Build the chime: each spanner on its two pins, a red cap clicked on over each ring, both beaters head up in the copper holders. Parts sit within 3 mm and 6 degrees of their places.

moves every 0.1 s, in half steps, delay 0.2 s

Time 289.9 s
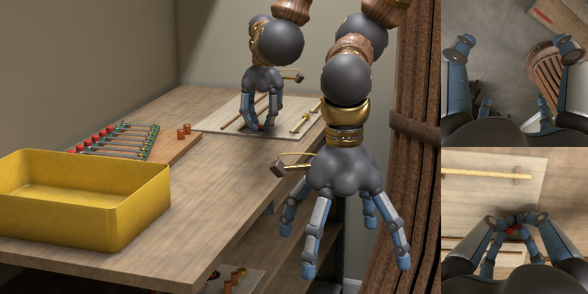C519 R526655768500600500410500456023t500485680i520499678m501528681r457501678e530576665 L541637527500600500421500561196t500610679i610500679m500390679r390500679e568568627

Rt500497499m500495499r502499501
R502494498t500500499m500496499r503499500
R502480498500498500500r504500500
R502470498r504500500
R502472498m500499500r505500500
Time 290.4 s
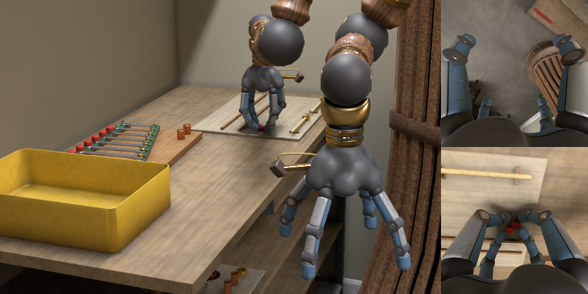C519 R526654768500600500410500456031t500475679i525499679m500526679r456500679e530576665 L541637527500600500421500561196t500610679i610500679m500390679r390500679e568568627

R504480500r505500500
R502490500r505500500
R502496500r505500500
Rr505500500
Rr505500500
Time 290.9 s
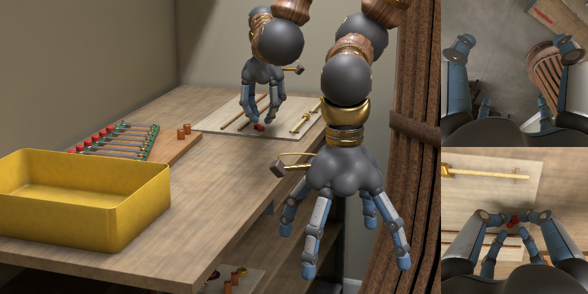C519 R526649768500600500411500455030t500475679i525499679m500525679r463500679e530576664 L541637527500600500421500561196t500610679i610500679m500390679r390500679e568568627

Rr505500500
Rr505500500
Rr505500500
Rr505500500
Rr504500500
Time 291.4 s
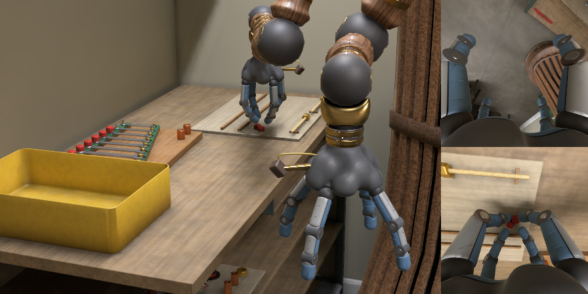C519 R526649768500600500411500455030t500475679i525499679m500525679r470500679e530576664 L541637527500600500421500561196t500610679i610500679m500390679r390500679e568568627

hold
hold
Rr498500500
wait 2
Rr498500500
Rr498500500
Rr498500500
Rr498500500
Rr498500500
Rr498500500
Rr498500500
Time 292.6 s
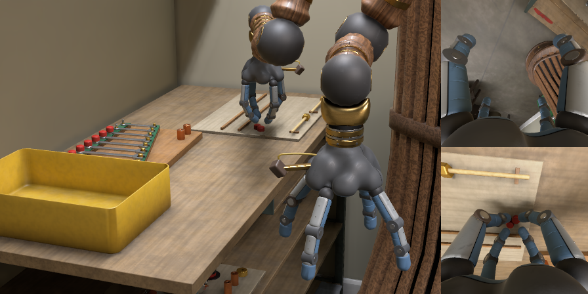C519 R526649768500600500411500455030t500475679i525499679m500525679r470500679e530576664 L541637527500600500421500561196t500610679i610500679m500390679r390500679e568568627

Rr498500500
Rr498500500
R502500498r498500500
R498514498r498500500
R492528498r498500500
R494528498r498500500
R500520498r498500500
Rr498500500
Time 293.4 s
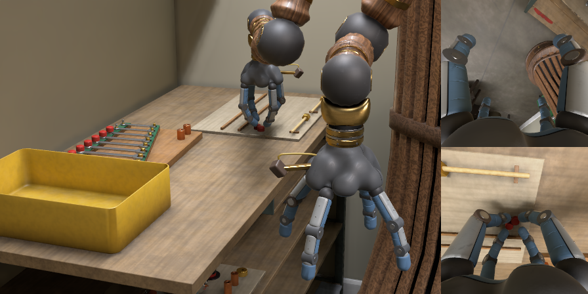C519 R525652768500600500411500455030t500475679i525499679m500525679r466500679e530576665 L541637527500600500421500561196t500610679i610500679m500390679r390500679e568568627

Rr498500500
Rr498500500
Rr498500500
Rt500503500m500498500r498500499
Rr498500499
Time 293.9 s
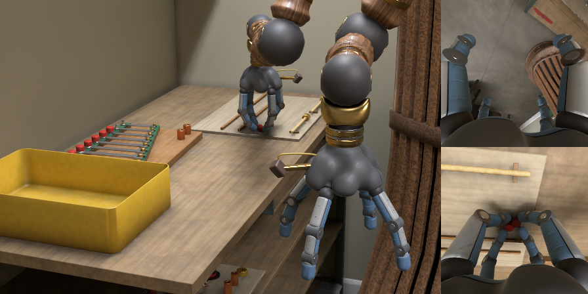C519 R525655768500600500411500455030t500475679i525499679m500525679r463500679e530576664 L541637527500600500421500561196t500610679i610500679m500390679r390500679e568568627

Rt500503500m500498500r498500499
Rt500503500m500498500r497500500
Rt500503500m500498500r496500500
Rt500503500m500498500
Rt500503500m500498500r496500500
Rm500498500r496500501
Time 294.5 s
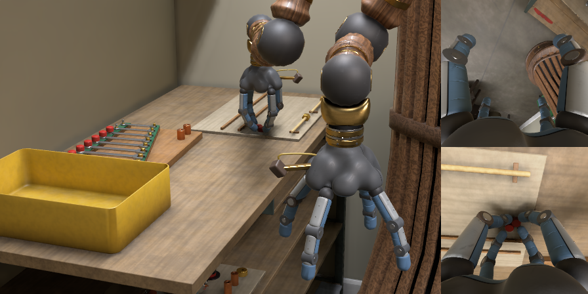C519 R525655768500600500411500455022t500481679i525499679m500522679r459500678e530576664 L541637527500600500421500561196t500610679i610500679m500390679r390500679e568568627

Rt500501500m500498500r496500501
Rm500497500r497500501
Rr498500500
Rm499497500
Rm499496499
R504500500m499495498
R512500503
R522500505m500497498
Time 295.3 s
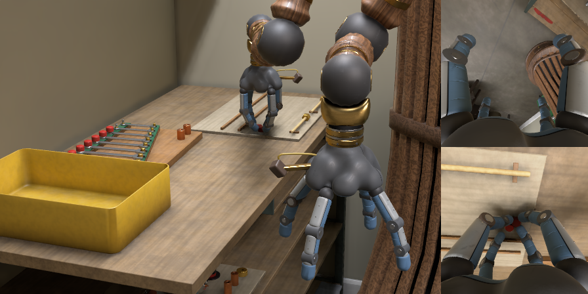C519 R525655768500600500411500455017t500482679i525499679m500519680r453500679e530576664 L541637527500600500421500561196t500610679i610500679m500390679r390500679e568568627

R526500507t500502500m501498499
R526498509
R522498507
R516500505
R510500501
